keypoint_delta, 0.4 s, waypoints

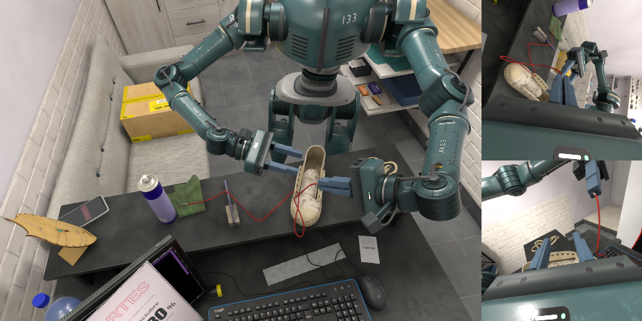R 83 609 460, 94 15 -30, -31 3 -95, 44. L 132 554 356, -73 49 49, -18 -82 55, 2. Base. Camera 785, -7 79 61, 100 9 0

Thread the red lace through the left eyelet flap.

R500500500 L523565540481456499479453513
